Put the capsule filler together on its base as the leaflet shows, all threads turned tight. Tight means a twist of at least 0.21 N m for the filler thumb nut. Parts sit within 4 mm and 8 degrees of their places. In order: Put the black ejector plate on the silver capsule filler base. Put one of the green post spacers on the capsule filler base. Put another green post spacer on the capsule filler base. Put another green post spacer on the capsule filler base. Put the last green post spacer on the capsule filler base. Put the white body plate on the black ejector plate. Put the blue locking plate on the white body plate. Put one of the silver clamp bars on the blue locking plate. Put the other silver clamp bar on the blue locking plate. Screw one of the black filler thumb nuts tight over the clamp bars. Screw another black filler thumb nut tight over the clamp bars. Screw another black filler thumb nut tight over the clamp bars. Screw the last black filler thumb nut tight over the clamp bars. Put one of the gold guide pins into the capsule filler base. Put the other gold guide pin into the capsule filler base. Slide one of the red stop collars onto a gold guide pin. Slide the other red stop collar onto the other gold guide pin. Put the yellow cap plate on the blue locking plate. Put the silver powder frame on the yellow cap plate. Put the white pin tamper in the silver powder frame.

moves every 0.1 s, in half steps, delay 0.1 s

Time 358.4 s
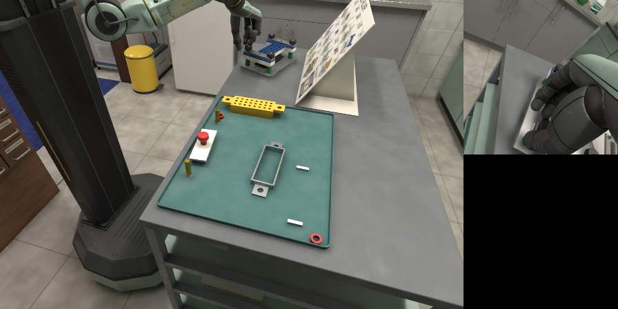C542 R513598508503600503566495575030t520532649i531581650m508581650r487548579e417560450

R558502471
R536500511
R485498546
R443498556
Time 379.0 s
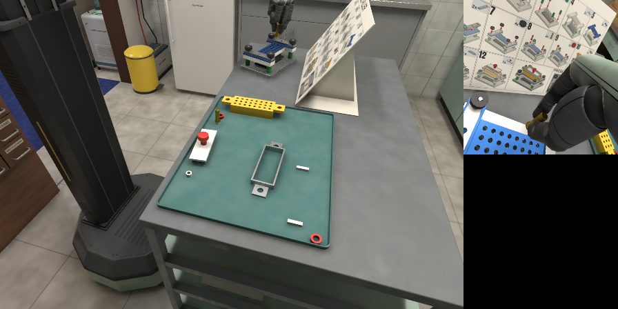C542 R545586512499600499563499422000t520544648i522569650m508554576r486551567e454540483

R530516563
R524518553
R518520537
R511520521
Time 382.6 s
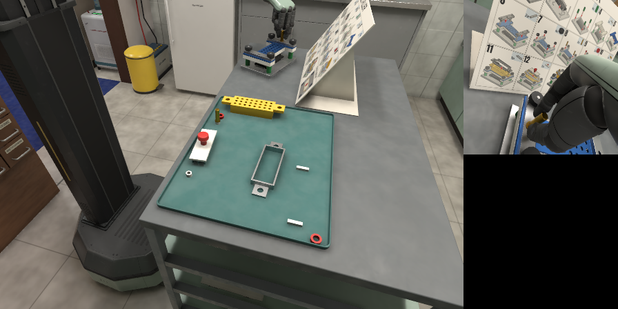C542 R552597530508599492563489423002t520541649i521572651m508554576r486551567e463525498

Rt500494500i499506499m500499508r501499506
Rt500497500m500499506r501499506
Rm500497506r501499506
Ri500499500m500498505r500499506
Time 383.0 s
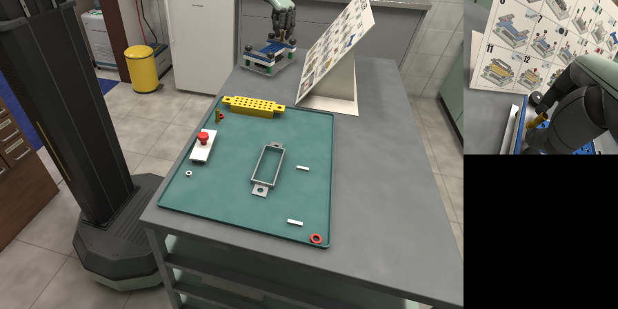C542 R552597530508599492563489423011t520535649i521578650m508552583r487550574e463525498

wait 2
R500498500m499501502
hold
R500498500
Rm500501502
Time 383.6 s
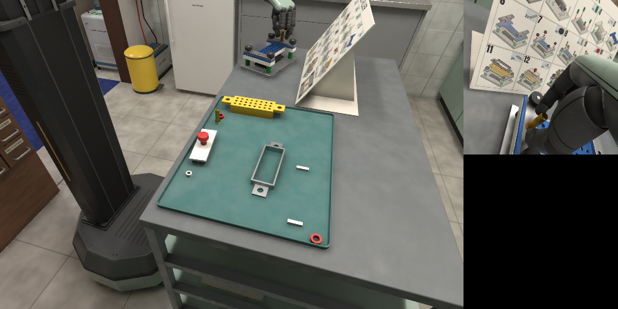C542 R552597530508599492563489423011t520535649i521578650m508551588r487549579e463525498

R499490498
R499476498
R499462496
R496454493500502500500m500501500
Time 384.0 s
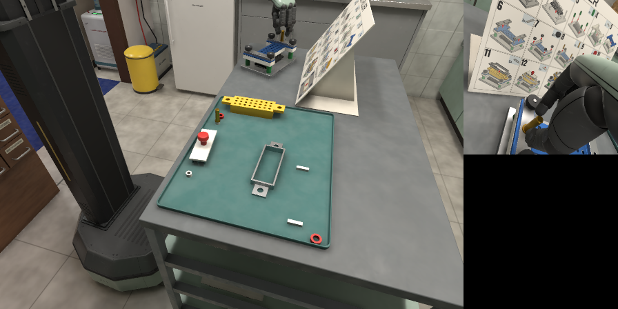C542 R552593529508599492563489423011t520535649i521578650m508552589r487549579e462526498

R488458481500504500500
R478474462500506500500
R468492439500508502500
R458504420501510502500
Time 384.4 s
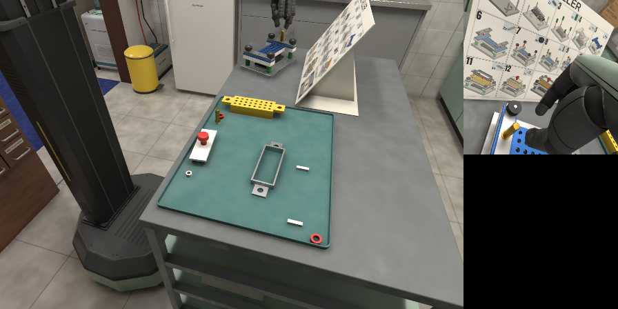C542 R549586523508599492560489421011t520535649i521578650m508553589r487549579e459532493

R450510408501512502500
R447512403501514502500
R447512403501514502500
R445512402499514504500
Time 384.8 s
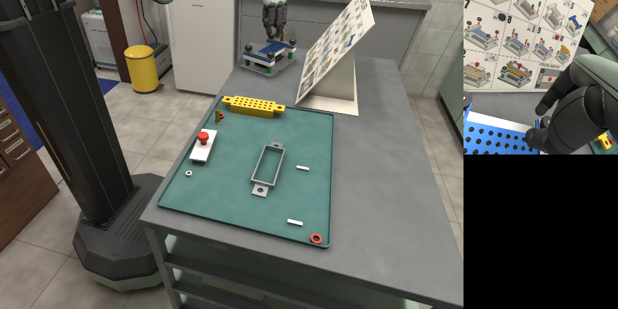C542 R538587504506600494553492416011t520535649i521578650m508553589r487549579e449545480

R445512402499514504500
R447512403501514502500
R448512401501514502500
R448512401500514502500
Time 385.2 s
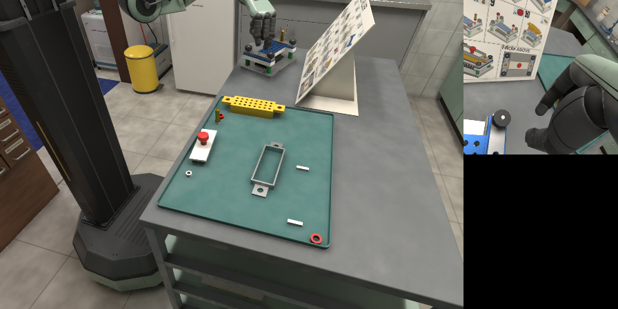C542 R526589482504600495544494411011t520535649i521578650m508553589r487549579e437553467

R447512403500514502500
R447512405501514502500
R447510403501514502500
R447510403501514502500
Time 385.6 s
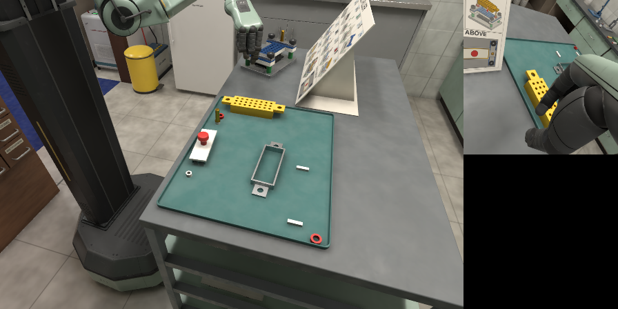C542 R515592461503600497535496406011t520535649i521578650m508553589r487549579e425558456

R445512402500512502500
R447512405500512502500
R449510405501514502500
R449510405501514502500r500499501
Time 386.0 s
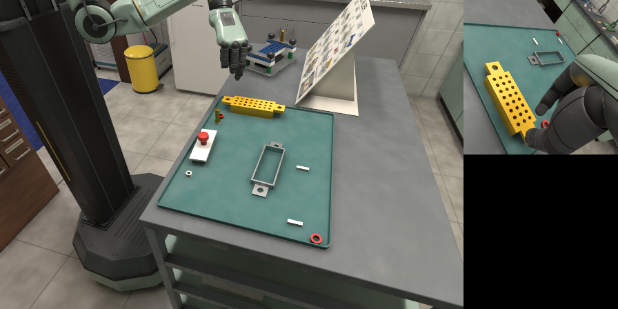C542 R503594440501600499526499404011t520535649i521578650m508553589r487549579e412561448

R451510412500512502500
R460510427498510500500
R470516445498508500500
R482522465500506502500
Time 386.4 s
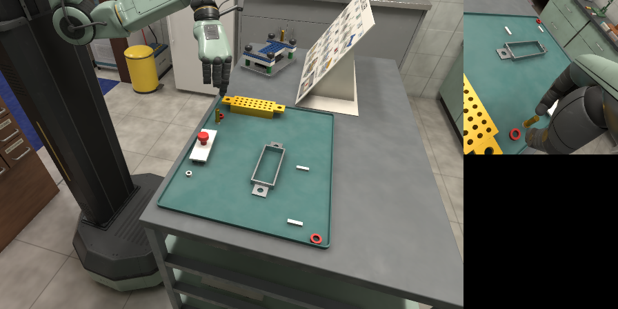C542 R493596422500600501518500402011t520535649i521578650m508553589r487548580e401561445

R492518482
R498508493
hold
R500500500
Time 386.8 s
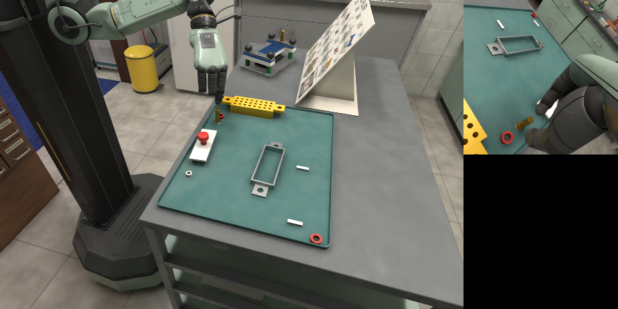C542 R491599419499600501516501401011t520535649i521578650m508553589r487548580e398560446

hold
R501508494
R502522484499500498500
R502536482
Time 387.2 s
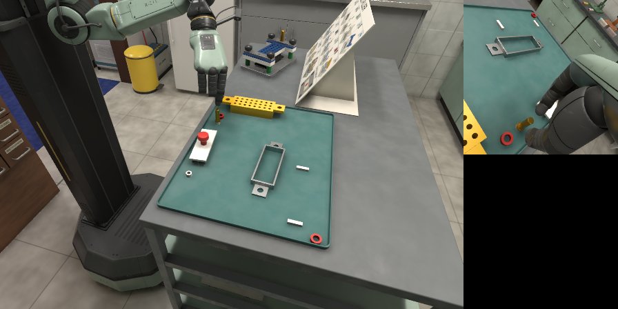C542 R491600418500600500516500401011t520535649i521578650m508553589r487548580e398560446

R502544484
R500544490
R501534496
R500520500
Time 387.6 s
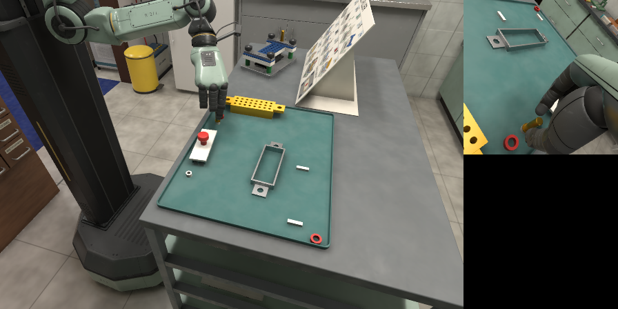C542 R491610415500600500516500401011t520535649i521578650m508553589r487548580e397560446

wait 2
R500500500
hold
Rt500503500i500498500
Rt500505500i500496500
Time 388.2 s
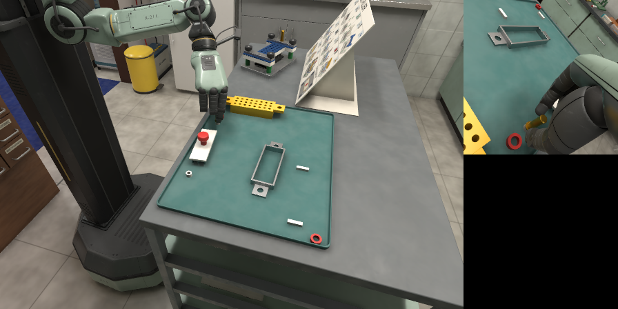C542 R491611415500600500516500401011t520535649i521578650m508553589r487548580e396560446

hold
Rt500504500i501496500
Rt500504500i501496500
Rt500504500i501496500
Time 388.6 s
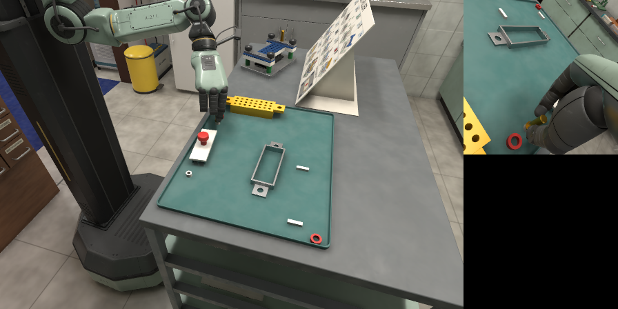C542 R491611415500600500516500401005t520540649i521574650m508553589r487548580e396560446

Rt500504500i500496500
Rt499500500i500496500
Rt500503499i500497499r500500499
Rt501509497i501492497m500500497r500500497
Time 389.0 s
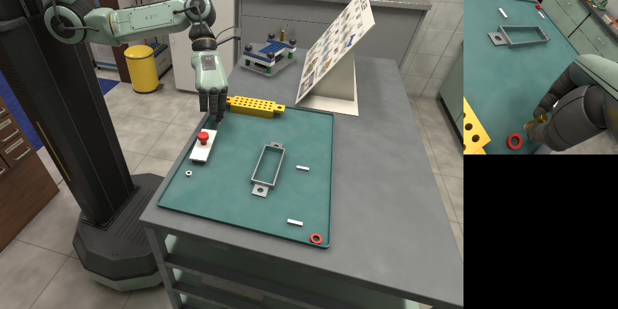C542 R491611415500600500516500401000t520542649i522570650m508553589r487548580e396560446

Rt502516495i502488495m500500496r500500496
Ri502487495
R500492500t501515495m500500496r500500496
R501480502m500500496
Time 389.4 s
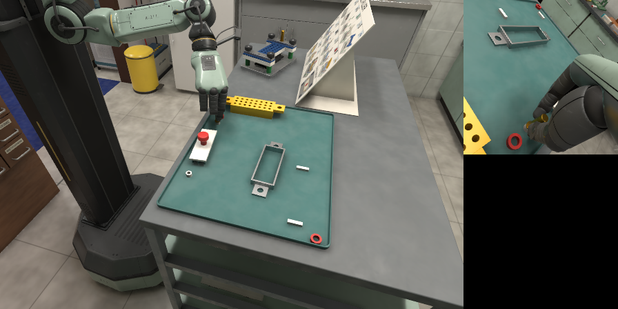C542 R491611415500600500516500401000t520543648i522569649m508553586r487548577e396560446

R504470509t502515495r500500497
R509462521500498500500t502510497i502491497m500500496r500501497
R517462539500496500500t502505499i501495499m500500496r500501497
R527468560500492502500t501506498i501494498r500501497
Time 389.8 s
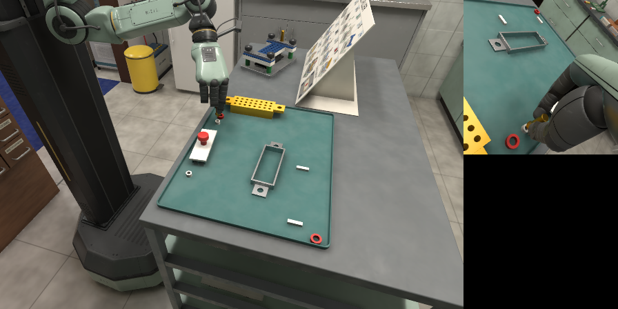C542 R492605417501600500517499401000t519544648i522569650m508553582r487548573e397560446

R535476576500490502500t501508498i501492498m500500497r500501497
R539480588500490500500t501510497i501491497m500501497
R541482592502490500500t501512496i501489496r500501498
R543484595502488500500t502513496i502488496r500502499
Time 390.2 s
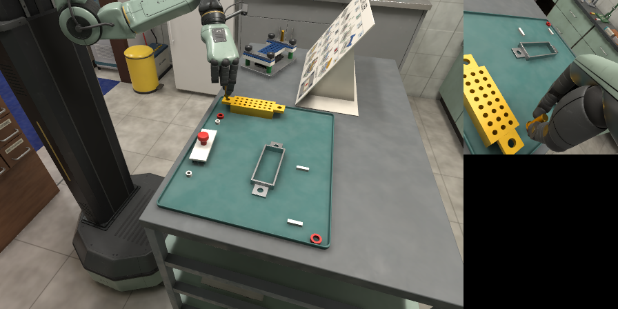C542 R499599433501600498523498403000t520544648i522569650m508553577r487550569e405561446

R543484595502488500500t502514495i502487495m500500499r500502499
R541484596502488500500
R541484596502488500500
R543484595502488500500
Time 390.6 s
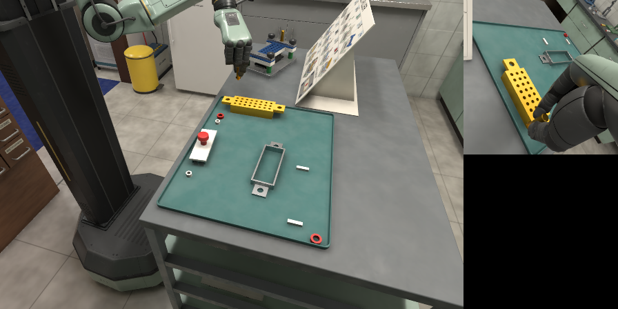C542 R508596453501600498531498405000t519544648i522569650m508554576r487552568e417560451

R543486595502488500500
R543486595502488499500
R541484594502488499500
R540484592502488500500
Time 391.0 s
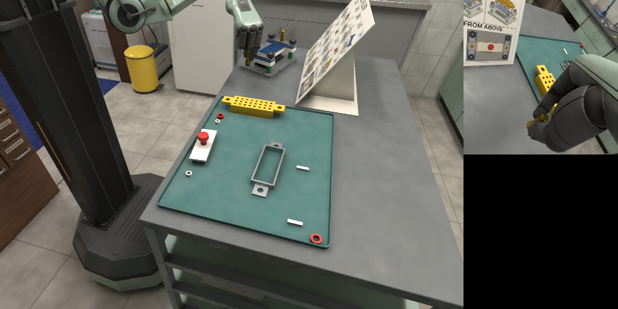C542 R518593474501600498539498408000t519544648i522569649m508554576r487552568e429557460

R536488583502490500500
R531494569502492500500
R522502553502492499500
R514510534
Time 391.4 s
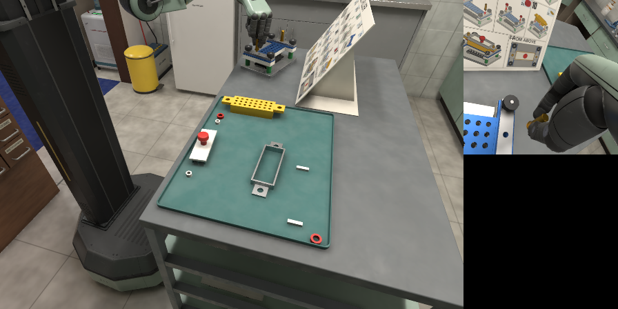C542 R525590493500600498546498411000t519544648i522569649m508554576r487552568e439552470

R508512518
Rt502512497i502489497
Rt502510497i502491497
Rt502505499i501495499
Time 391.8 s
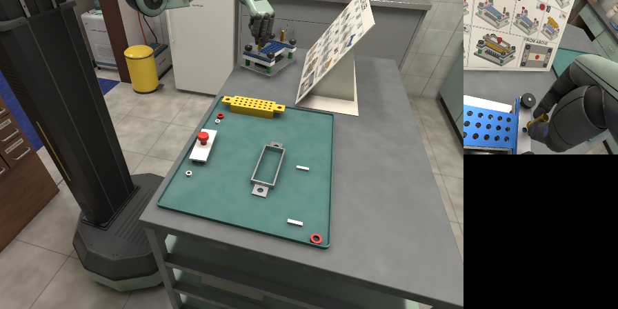C542 R528592498501600499548499412000t519544648i522569650m508554576r487552568e441551472

hold
R500502500500498500500m500500501
R499502504496498499500t500506498
R499502506494500499500
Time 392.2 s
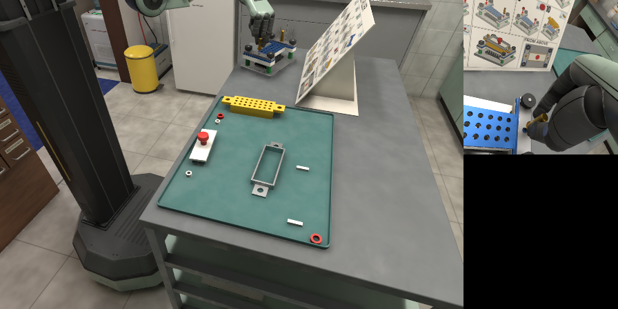C542 R528592498501600499549499413000t520543649i522570650m508554576r487552568e441551472

R499502506492500498500
R499506504
R500506502
R500506500
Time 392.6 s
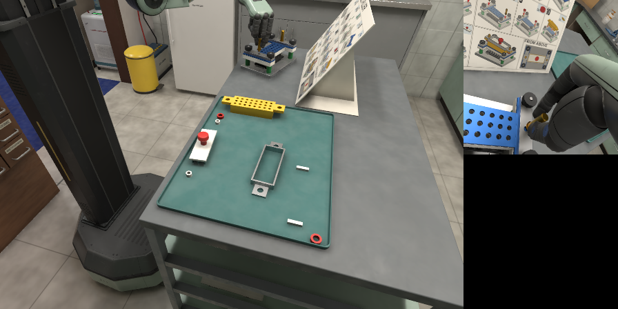C542 R528593499502600495549494413000t519544648i522570650m508554577r487552568e441550474

R498508500
R498508500
R500508500
R500508500
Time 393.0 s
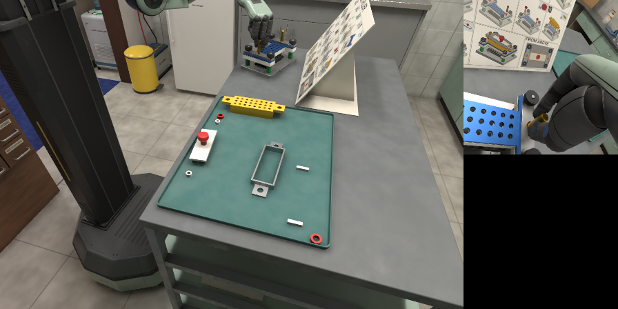C542 R527595499502600495549494413000t519544648i522570650m508554577r487552568e440551473

R500508500t502506499i501493498
R500508500t502507498i501491497
Rt502508498i501490497
Rt501510497i501489496m500500499
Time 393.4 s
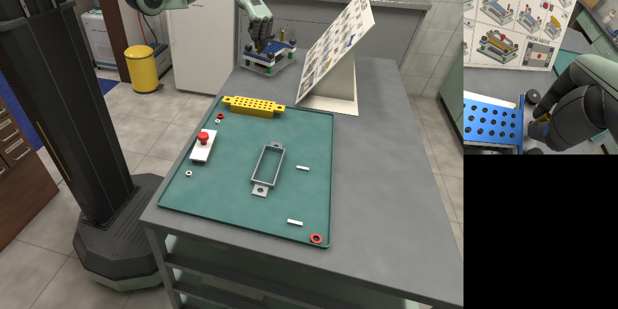C542 R528596499503600495549494413000t520545648i522569650m508554577r487552568e440551473

Rt502511496i502488495
Rt501513496i502486495
R498496500i502487495
R498482500
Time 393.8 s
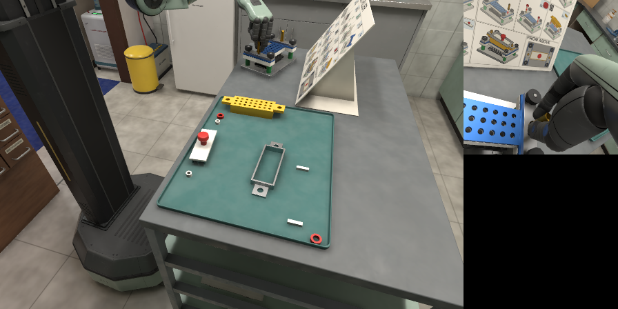C542 R528596499503600495549494413000t520545648i522568649m508554576r487552568e440551473

R500478500t502511497i502489497
Rt501506498i501494498
Rt501504499i501495499
Rm500500501
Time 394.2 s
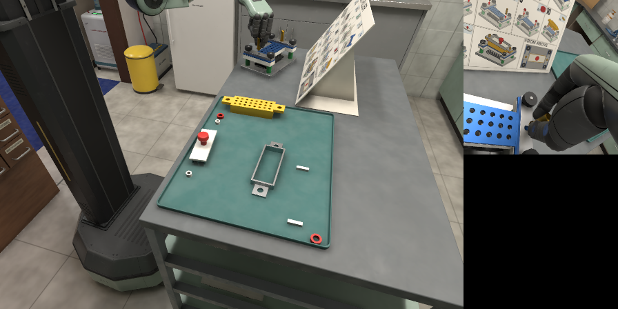C542 R527593499502600495549494413000t520545648i522569650m508554576r487552568e440551474

hold
R502498500498500500500t501506498i501494498
R503498503496500501500
R505500505493500504500
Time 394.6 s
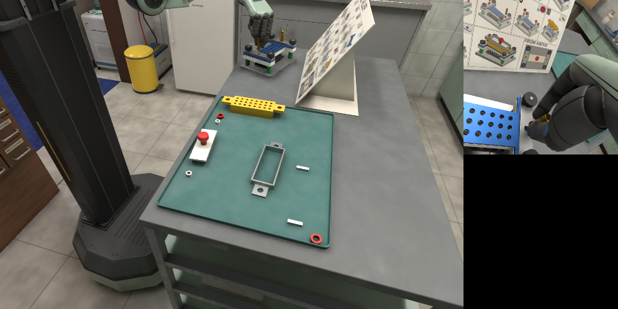C542 R528593499503600494549494413000t520544648i522569650m508554576r487552568e441550474

R505502505493502504500
R503504503495502503500
R501504502498500501500
R500506500
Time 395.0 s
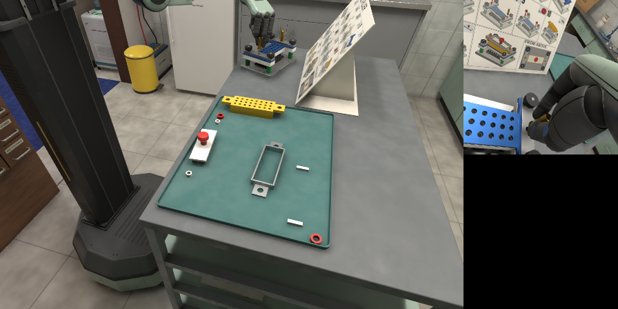C542 R528594500500599490548491413000t520544648i522569650m508554577r487552568e443548477

R498508500
R499508498
R500508500
R500508500
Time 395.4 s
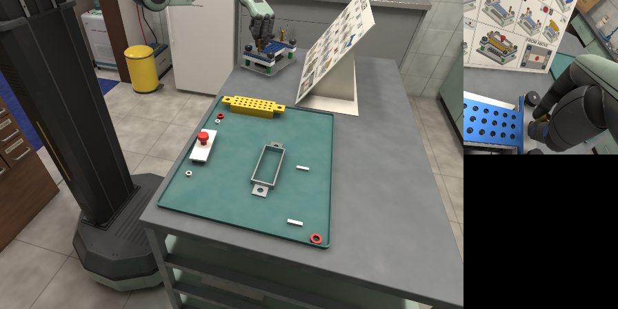C542 R528595500500599489548491413000t520544648i522569650m508554577r487552568e443548477

R500508500
hold
R500504500t501507499i500493498
Rt502508498i501492497
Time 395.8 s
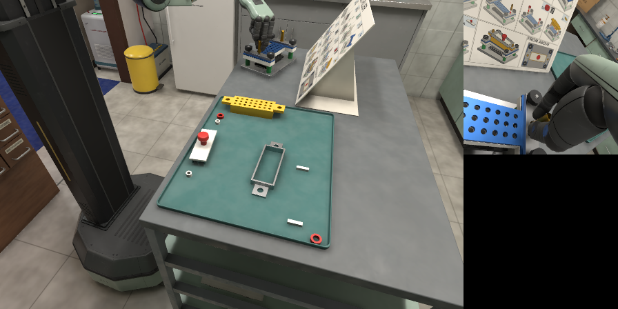C542 R528597500500599489548491413000t520544648i522569650m508554577r487552568e443548477

Rt501510498i501490497
Rt500505499i501496499m500500499
Rt499497501i499505502m500499513r500496512
Rt499500501i500501502
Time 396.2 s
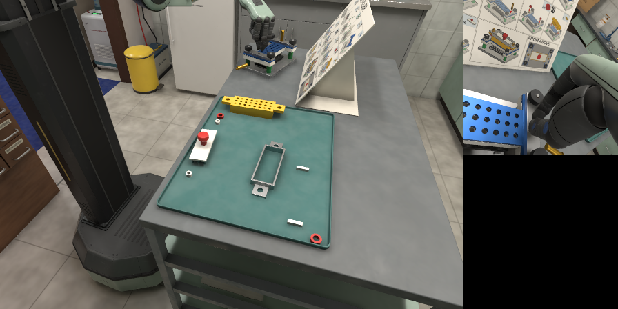C542 R528597500500599489548491413000t521549648i522564649m508554576r487552568e443548477

Rt499502501i500499501
Ri500496500r500500503
Rt500503499i500495499
Rt501509497i502489497m500500497r500501498
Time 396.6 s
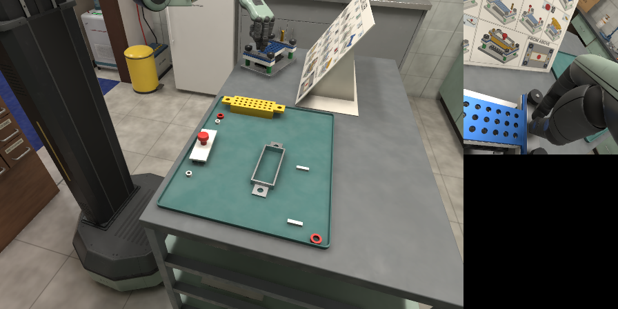C542 R528597500500599489548491413000t520549649i522566651m508553589r487548579e443548477

Rt500505498i501494498m500499496r500500496
Rt500504499i501495499
Rt500500499i500500499m500500499r500500499
Rt500493500i499507500m500500502r500500502
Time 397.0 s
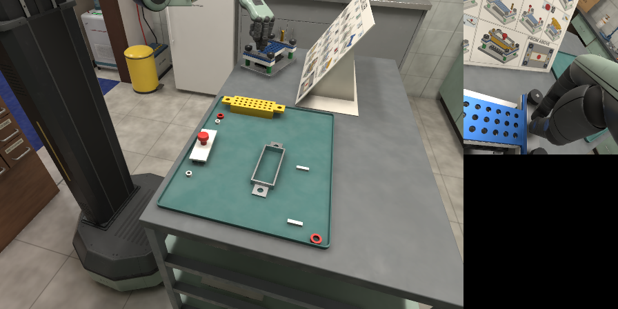C542 R528597500500599489548491413000t519549649i522564651m508552586r487548576e443548477

Rt500488500i499511500m500500504r500500504
hold
Ri499508499
hold
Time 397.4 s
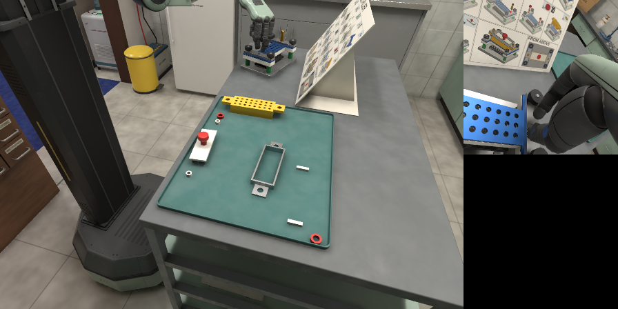C542 R528597500500599489548491413004t519539649i521573651m508552589r487548579e443548477

hold
hold
hold
R500498500
hold
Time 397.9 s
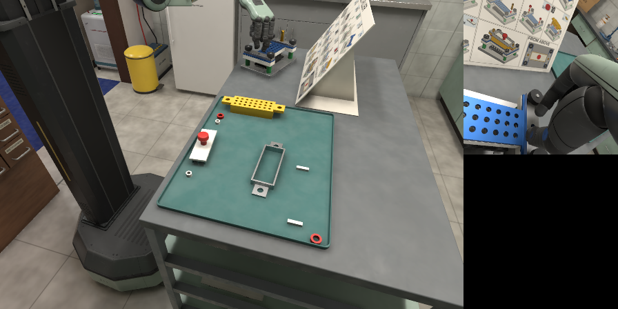C542 R528597500500599489548491413008t519537649i521576650m508552590r487548580e443548477

R500498498
R499498498
R498496500
R500482500
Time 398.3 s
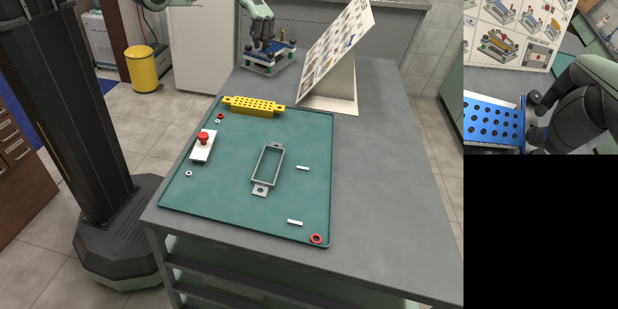C542 R528596500500599489548491413008t519537649i521576650m508552590r487548580e443548476

R500466500
R500460500
R500462500
R500476500
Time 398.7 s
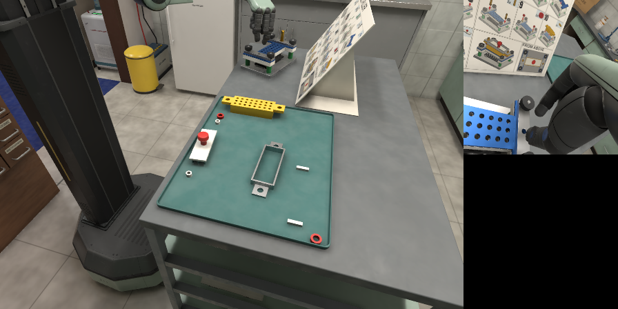C542 R528589500500599489548491413008t519537649i521576650m508552590r487548580e444548477

hold
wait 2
Rt500498500i500503501
Rt500488502i499515503
Rt499471503i498530503
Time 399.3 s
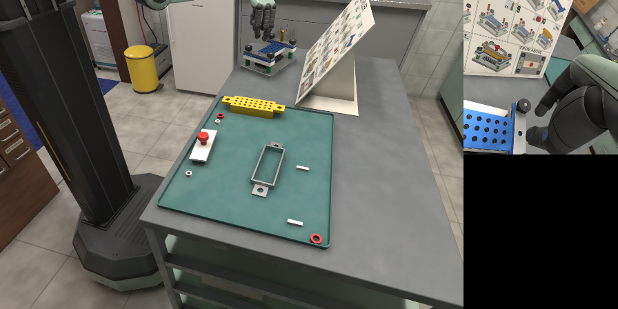C542 R528587500500599489548491413008t519537649i521576650m508552590r487548580e444548477

Rt500462501i499537500
Rt501463497i500535495
Rt501476495
Rt500487497i500510497
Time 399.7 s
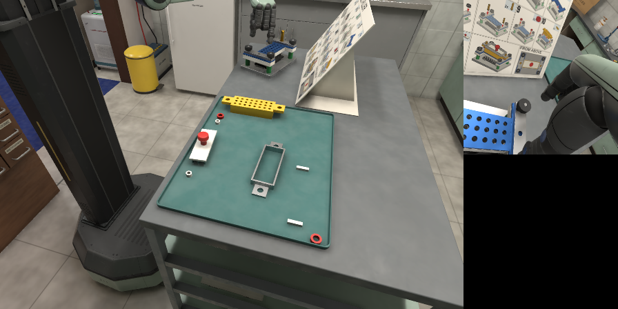C542 R528587500500599489548491413065t519500651i519615651m508552590r487548580e444548477

hold
hold
hold
hold
hold
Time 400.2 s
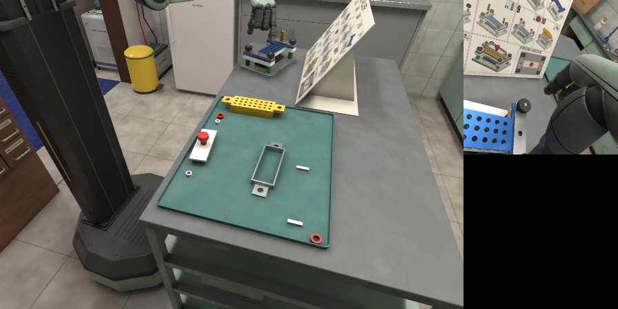C542 R528587500500599489548491413082t519487647i520623649m508552590r487548580e444548477

R500488490t500508501i500496501
R502480476500502500500t500512501i500493501
R503488455502504500500t500514501i500490501
R501500436502504499500t500512500i500493499
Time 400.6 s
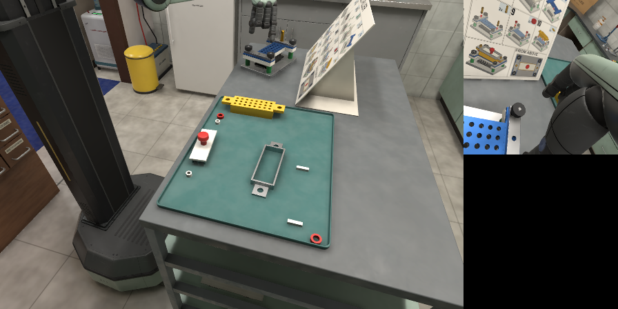C542 R529585496500599490548491412068t519496649i520615651m508552590r487548580e444548476

R499510418504504499500t500511500
R494514404504506501500t500510499i500495499
R486516398502508500500t500510494i499493500
R478516396502508499500t501511486i500490496
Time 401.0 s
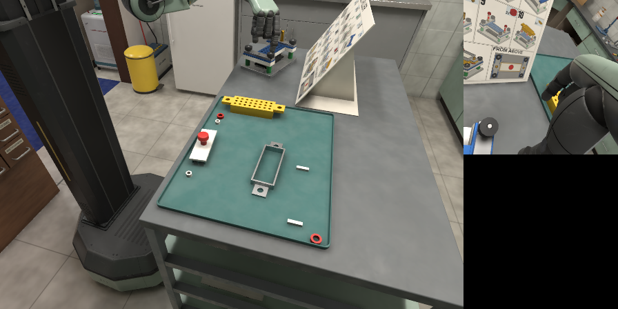C542 R528587477499600493544494410052t520510648i520608650m508552590r487548580e440553467

R469516400502506499500t502511482i500489490
R459516404502506499500t502506488i502490485
R452516408502506499500t501505492i502491484
R445514411502506500500t501507497i502491490
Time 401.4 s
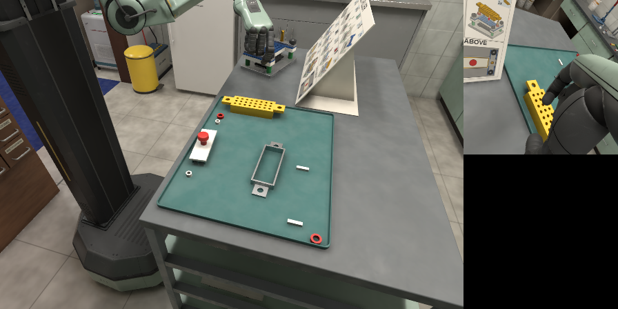C542 R520591456500600496540497408032t522522631i521593638m508552590r487548580e429558456

R441514414500506500500i501491495
R438514417500506500500t500507499i501491499
R435512420502506500500t500506500i501495500
R434512424t500500501i500499500
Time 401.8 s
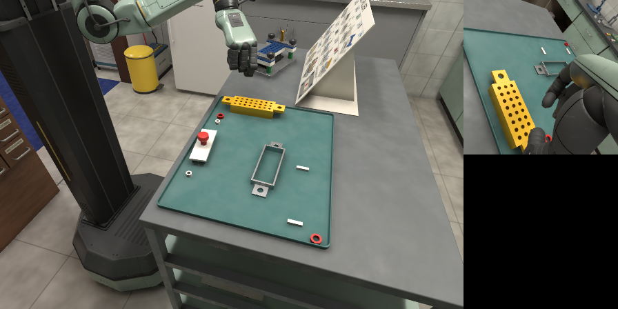C542 R507594437499600498536499407019t522529628i523582630m508552590r487548580e414560448

R444514435500504498500t500500499i501494498m500500498r500500498
R455514450500504498500t500497500i500498500m499500500r500501500
R469518466t500502500r500500501
R482520481t500503500i500499500m500500501r500500501
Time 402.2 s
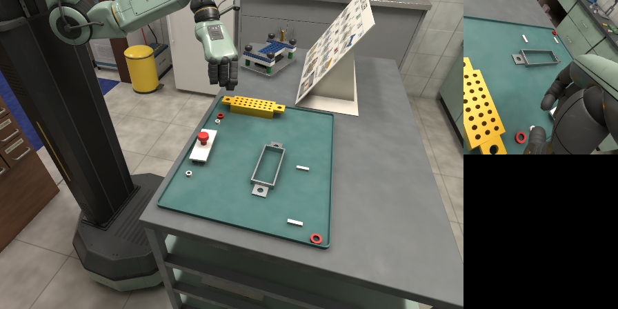C542 R495597424500600500533500406016t522530628i523578630m508552589r487549579e399560445

R492514492t501510497i501492497m500500497r500500497
Rt500501500i500501500m500501500r500500499
Rt500500501m500500501r500500501
R500500500500502500500i499505502r500500502
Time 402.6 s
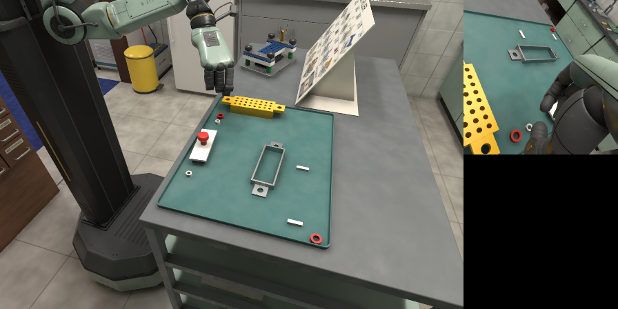C542 R494599422500600500533500406010t523535628i524576629m508552588r487548578e395560445

Rm500500501
hold
R501498496
R498498483500504500500
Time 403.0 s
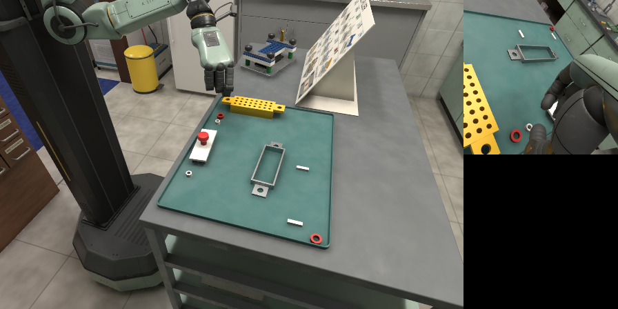C542 R494599422500600500532500405013t522534629i523579631m508552590r487548580e396560445

R496496466502510500500
R491494451502516500500
R486494437502522500500
R478494421502526499500
